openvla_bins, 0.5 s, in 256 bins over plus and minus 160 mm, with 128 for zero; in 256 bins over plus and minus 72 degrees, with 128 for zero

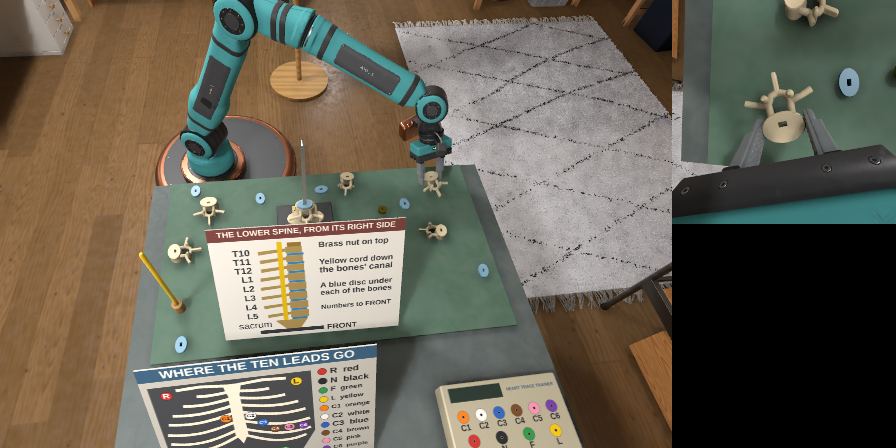R 282 -139 1209, 12 81 58, -93 30 -23, 49. Base. Camera 989, 4 -53 -84

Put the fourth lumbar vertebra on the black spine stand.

63 111 43 128 130 132 105 128 128 128
